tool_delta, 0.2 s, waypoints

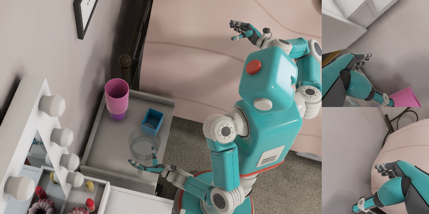R 318 1085 863, -99 12 5, 7 18 98, 63, tips 10 -8 81, 14 69 82, 3 70 83, -8 70 80, -19 69 68. L 50 1395 553, -48 -24 85, 88 -21 43, 63, tips 3 5 81, 15 -82 76, 3 -86 78, -10 -84 74, -22 -75 63. Camera 1609, 7 88 47, 100 -8 0

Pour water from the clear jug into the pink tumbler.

R500500500 L496503496499506504500t499500500i500499499r500500500l500500500
